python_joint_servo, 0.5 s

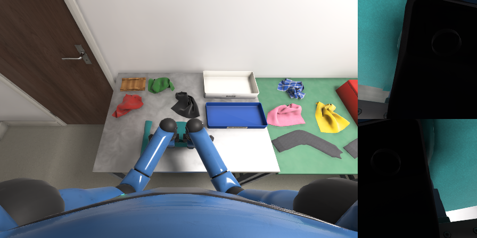R joints -24 1 94 0 -94 -64, 415 -67 25, 1 0 -100, 100 -3 1, 24. L joints -27 3 92 0 -94 -64, 417 45 25, 2 0 -100, -100 2 -2, 24. Torso joints 806. Base. Head 0 60. Camera 97 0 865, 50 0 -87, 0 -100 0
right.servo_j([-0.420, 0.017, 1.640, -0.005, -1.643, -1.124])
right.gripper.move(0.024)
left.servo_j([-0.474, 0.048, 1.604, -0.007, -1.634, -1.121])
left.gripper.move(0.024)
torso.move(0.806)
base.move(0.000, 0.000, 0.000)
head.move(-0.001, 1.050)

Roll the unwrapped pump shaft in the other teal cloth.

right.servo_j([-0.362, 0.170, 1.451, 0.078, -1.814, -1.174])
right.gripper.move(0.019)
left.servo_j([-0.413, 0.199, 1.414, 0.077, -1.799, -1.172])
left.gripper.move(0.018)
